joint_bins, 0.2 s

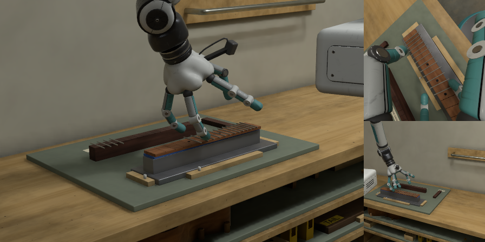R joints -1 44 108 -43 46 -39, 526 -114 109, -13 -49 -86, 23 83 -51, 109, tips 0 -63 147, 113 -37 129, 37 51 147, -37 51 147, -113 -36 129. Torso joints 871. Base. Camera -119 904 415, 55 -79 -26, -82 -57 -2

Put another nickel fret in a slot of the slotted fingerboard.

125 134 111 134 139 121 177 128 128 128 128 128 128 128 128 128 128 128 128 128 128 128 128 128 128 128
